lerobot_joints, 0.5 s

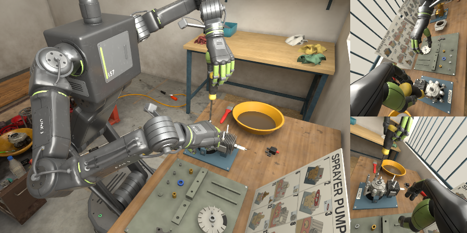R joints 43 42 -30 102 87 -69 -18, 491 -133 1007, -1 34 -94, 54 80 28, 45, tips 15 16 124, 24 77 125, 6 77 125, -10 41 66, -22 39 59. L joints 117 43 -101 113 98 -57 24, 444 73 1115, -3 2 -100, -67 74 4, 23, tips 15 -27 124, 20 -63 126, 4 -66 126, -13 -56 122, -28 -59 109. Torso joints 446. Base. Camera 645 -598 1476, -37 71 -60, 89 45 -2
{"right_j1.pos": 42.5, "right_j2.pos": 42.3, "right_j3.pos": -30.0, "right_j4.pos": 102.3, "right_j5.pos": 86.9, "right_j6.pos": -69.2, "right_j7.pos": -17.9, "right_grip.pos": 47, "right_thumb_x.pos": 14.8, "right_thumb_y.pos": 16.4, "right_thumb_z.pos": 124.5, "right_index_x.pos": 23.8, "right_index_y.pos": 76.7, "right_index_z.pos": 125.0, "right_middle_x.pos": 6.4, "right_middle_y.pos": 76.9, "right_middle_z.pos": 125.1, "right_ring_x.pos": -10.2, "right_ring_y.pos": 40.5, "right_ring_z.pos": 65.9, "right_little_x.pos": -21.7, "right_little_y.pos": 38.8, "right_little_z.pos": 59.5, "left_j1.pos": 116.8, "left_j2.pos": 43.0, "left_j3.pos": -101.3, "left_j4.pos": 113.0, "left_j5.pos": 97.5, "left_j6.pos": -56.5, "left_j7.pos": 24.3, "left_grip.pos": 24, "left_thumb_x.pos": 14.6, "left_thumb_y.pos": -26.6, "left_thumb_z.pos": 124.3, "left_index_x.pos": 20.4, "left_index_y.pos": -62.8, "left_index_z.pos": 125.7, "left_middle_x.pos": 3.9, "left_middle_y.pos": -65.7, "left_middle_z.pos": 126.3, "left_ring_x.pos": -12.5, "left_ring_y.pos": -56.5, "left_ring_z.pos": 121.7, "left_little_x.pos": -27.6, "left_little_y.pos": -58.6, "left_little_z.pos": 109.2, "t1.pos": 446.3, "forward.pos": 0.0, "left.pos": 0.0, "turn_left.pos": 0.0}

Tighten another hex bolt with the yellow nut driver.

{"right_j1.pos": 42.5, "right_j2.pos": 42.3, "right_j3.pos": -30.0, "right_j4.pos": 102.3, "right_j5.pos": 86.9, "right_j6.pos": -69.2, "right_j7.pos": -18.0, "right_grip.pos": 47, "right_thumb_x.pos": 15.0, "right_thumb_y.pos": 15.8, "right_thumb_z.pos": 124.4, "right_index_x.pos": 23.7, "right_index_y.pos": 77.5, "right_index_z.pos": 125.0, "right_middle_x.pos": 6.5, "right_middle_y.pos": 76.9, "right_middle_z.pos": 125.2, "right_ring_x.pos": -10.2, "right_ring_y.pos": 40.6, "right_ring_z.pos": 66.1, "right_little_x.pos": -21.0, "right_little_y.pos": 38.8, "right_little_z.pos": 59.0, "left_j1.pos": 115.4, "left_j2.pos": 44.0, "left_j3.pos": -100.5, "left_j4.pos": 112.5, "left_j5.pos": 99.6, "left_j6.pos": -56.4, "left_j7.pos": 19.3, "left_grip.pos": 8, "left_thumb_x.pos": 15.5, "left_thumb_y.pos": -53.7, "left_thumb_z.pos": 115.3, "left_index_x.pos": 20.5, "left_index_y.pos": -46.1, "left_index_z.pos": 119.4, "left_middle_x.pos": 4.4, "left_middle_y.pos": -53.6, "left_middle_z.pos": 121.7, "left_ring_x.pos": -12.5, "left_ring_y.pos": -56.9, "left_ring_z.pos": 121.7, "left_little_x.pos": -27.6, "left_little_y.pos": -59.1, "left_little_z.pos": 109.2, "t1.pos": 446.3, "forward.pos": 0.0, "left.pos": 0.0, "turn_left.pos": 0.0}
